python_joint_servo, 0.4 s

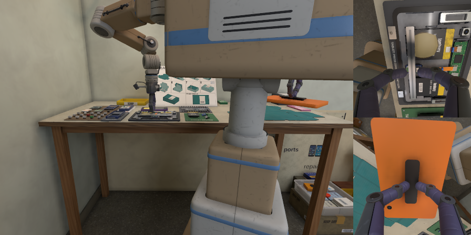R joints 112 19 -116 117 -65 9 36, 332 -165 939, 0 0 -100, -87 50 0, 10, tips 0 -13 144, 0 14 145. L joints 91 86 -119 132 -67 -19 -25, 193 432 835, 0 0 -100, 92 39 0, 17, tips 0 17 130, 0 -16 130. Torso joints 520. Base. Camera -551 -9 1029, 89 38 -25, 39 -92 1
right.servo_j([1.954, 0.329, -2.021, 2.039, -1.127, 0.162, 0.622])
right.gripper.move(0.010)
right.move_thumb(0.000, -0.013, 0.144)
right.move_index(0.000, 0.014, 0.145)
left.servo_j([1.580, 1.507, -2.073, 2.302, -1.170, -0.334, -0.440])
left.gripper.move(0.017)
left.move_thumb(0.000, 0.017, 0.130)
left.move_index(0.000, -0.016, 0.130)
torso.move(0.520)
base.move(0.000, 0.000, 0.000)

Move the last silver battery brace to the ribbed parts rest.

right.servo_j([1.944, 0.326, -2.027, 2.036, -1.123, 0.151, 0.621])
right.gripper.move(0.000)
right.move_thumb(0.000, 0.023, 0.119)
right.move_index(0.000, -0.035, 0.103)
left.servo_j([1.555, 1.484, -2.142, 2.257, -1.079, -0.370, -0.487])
torso.move(0.524)
